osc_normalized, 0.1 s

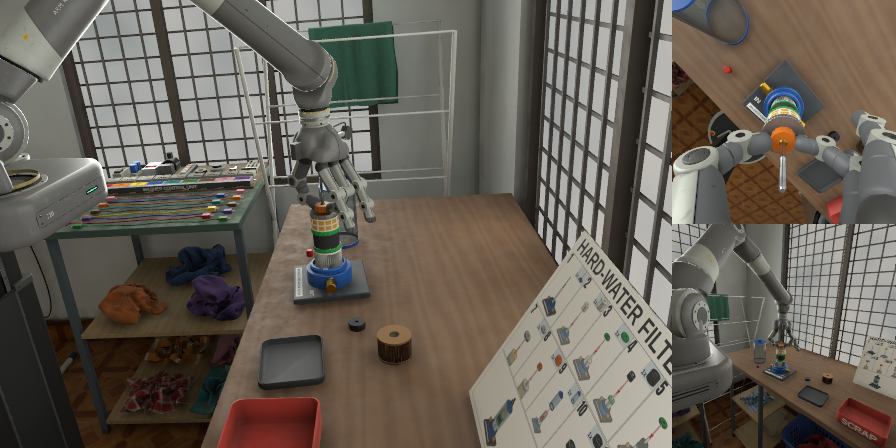R 574 236 1015, 0 0 -100, 85 -52 0, 24, tips 0 -26 158, 30 96 176, 0 22 160, -30 99 175. Base. Camera 844 -839 1437, -21 90 -38, 98 19 -8

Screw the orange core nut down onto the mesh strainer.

[-0.002, 0.000, -0.006, 0.005, 0.006, -0.359, 0.87, 0.000, 0.000, 0.000, 0.000, 0.000, 0.000, 0.000, 0.000, 0.000, 0.000, 0.000, 0.000, 0.000, 0.000, 0.000]
